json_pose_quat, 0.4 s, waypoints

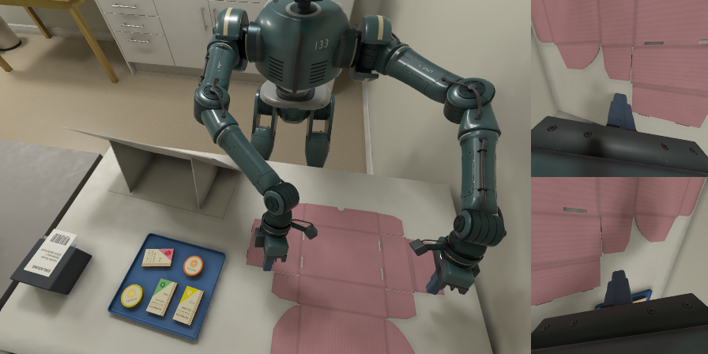R 674 -18 73, 48 -9 -88, 86 27 44, 0. L 672 387 76, 37 0 -93, -90 24 -36, 0. Base. Camera 837 9 738, -54 -9 -83, -14 99 -1
{"right": {"position": [0.674, -0.018, 0.073], "rotation": [0.222, 0.595, 0.764, 0.115], "gripper": 0.000}, "left": {"position": [0.672, 0.387, 0.076], "rotation": [0.148, -0.607, 0.772, -0.117], "gripper": 0.000}, "base": [0.000, 0.000, 0.000]}

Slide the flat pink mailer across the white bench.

{"right": {"position": [0.689, -0.016, 0.021], "rotation": [0.250, 0.670, 0.686, 0.133]}, "left": {"position": [0.692, 0.388, 0.018], "rotation": [0.171, -0.683, 0.698, -0.134]}}
